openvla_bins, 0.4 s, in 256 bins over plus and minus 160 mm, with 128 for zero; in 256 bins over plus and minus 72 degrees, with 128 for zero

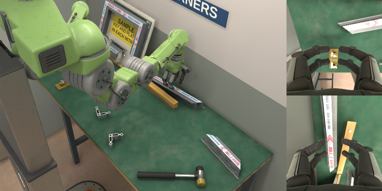R 148 -60 1584, -1 74 67, -68 49 -55, 43, tips 18 -30 146, 18 30 147, -18 29 147, -18 -29 147. L -295 -214 1697, 0 74 68, 63 52 -57, 20, tips 18 18 131, 18 -18 130, -18 -18 130, -18 18 130. Base. Camera 1119, 0 -73 -68

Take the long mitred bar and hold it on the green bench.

131 128 131 128 128 128 88 128 128 128 128 128 128 128 128 128 128 128 128 128 128 128 128 128 128 41 128 128 128 128 128 128 128 128 128 128 128 128 128 128 128
